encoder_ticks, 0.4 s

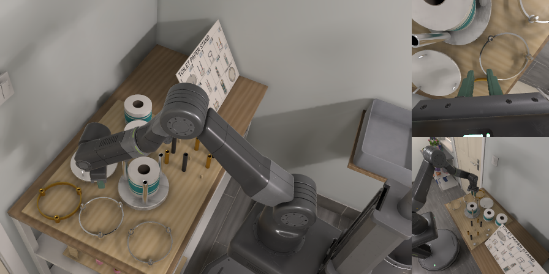R joints -24 57 70 0 53 -15, 630 178 889, 0 0 -100, -63 78 0, 24. Torso joints 515. Base. Camera 39 702 2066, 27 -58 -76, -83 -54 11
1779,2699,2843,2046,2649,1875,24,515,0,0,2048

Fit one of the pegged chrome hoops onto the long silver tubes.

1778,2732,2834,2049,2620,1860,24,515,0,0,2048
